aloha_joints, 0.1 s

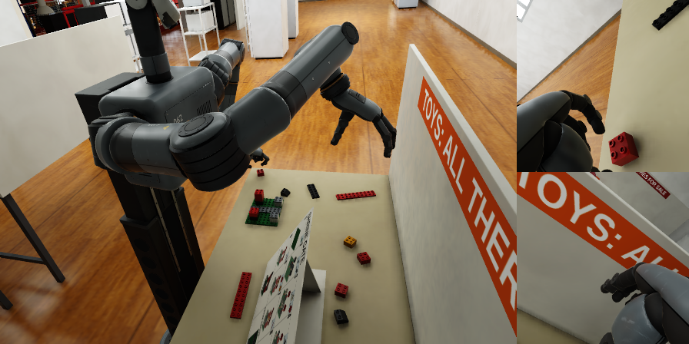R joints 94 42 -63 95 -114 91 -109, 537 51 1238, 0 0 -100, 100 0 0, 96, tips 17 -13 122, 29 106 123, 6 107 125, -18 107 121. L joints -50 94 -57 108 -49 -58 166, 40 517 809, -10 17 -98, -74 -67 -5, 26, tips 17 -17 108, 27 -75 109, 6 -44 74, -13 -40 66. Torso joints 767. Base. Camera 590 -631 1606, -36 76 -55, 92 37 -9
[-0.866, 1.644, -0.993, 1.891, -0.862, -1.008, 2.896, 0.27, 0.017, -0.017, 0.108, 0.027, -0.075, 0.109, 0.006, -0.044, 0.074, -0.013, -0.040, 0.066, 1.639, 0.731, -1.093, 1.657, -1.982, 1.581, -1.909, 1.00, 0.017, -0.013, 0.122, 0.029, 0.106, 0.123, 0.006, 0.107, 0.125, -0.018, 0.107, 0.121, 0.767, 0.000, 0.000, 0.000]

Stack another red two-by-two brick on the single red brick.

[-0.858, 1.624, -0.994, 1.869, -0.867, -0.999, 2.891, 0.27, 0.017, -0.017, 0.108, 0.027, -0.075, 0.109, 0.006, -0.044, 0.074, -0.013, -0.041, 0.066, 1.639, 0.731, -1.093, 1.658, -1.982, 1.581, -1.908, 1.00, 0.017, -0.013, 0.122, 0.029, 0.106, 0.124, 0.006, 0.107, 0.125, -0.018, 0.107, 0.121, 0.767, 0.000, 0.000, 0.000]
